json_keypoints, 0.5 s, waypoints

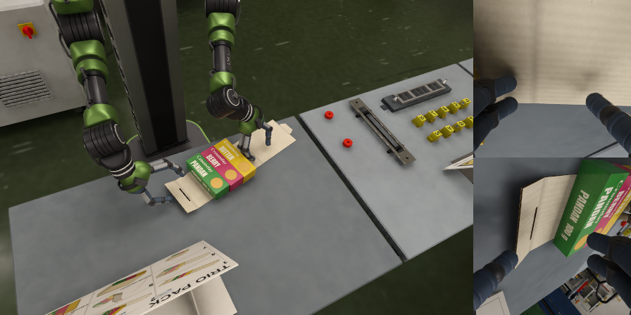R 547 -173 68, 23 73 -64, -45 66 60, 65, tips 0 -41 145, 12 40 146, -12 41 147. L 527 139 27, 38 16 -91, -21 97 9, 64, tips 0 41 145, 12 -41 146, -12 -40 147. Base. Camera 986 -289 857, -46 34 -82, 50 86 8
{"right": {"points": [519.8, -260.8, 145.0, 566.5, -201.0, 42.7, 528.0, -144.8, 93.2], "thumb": [0.0, -41.4, 145.5], "index": [11.5, 40.2, 146.3], "middle": [-11.5, 40.7, 146.6]}, "left": {"points": [481.1, 119.5, 136.2, 518.1, 180.0, 30.6, 535.7, 97.8, 23.4], "thumb": [0.0, 41.0, 145.1], "index": [11.5, -40.9, 146.5], "middle": [-11.5, -40.1, 146.5]}, "base": [0.0, 0.0, 0.000]}

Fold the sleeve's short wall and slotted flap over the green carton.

{"right": {"points": [547.5, -270.1, 120.2, 590.2, -201.1, 22.1, 550.3, -150.3, 77.3], "thumb": [0.0, -41.1, 145.5], "index": [11.5, 39.9, 146.0], "middle": [-11.5, 40.9, 146.6]}, "left": {"points": [481.5, 118.1, 131.7, 517.4, 182.8, 27.0, 536.3, 94.8, 18.2], "thumb": [0.0, 41.2, 145.1], "index": [11.5, -52.4, 147.4], "middle": [-11.5, -40.5, 146.5]}, "base": [0.1, -0.1, 0.000]}
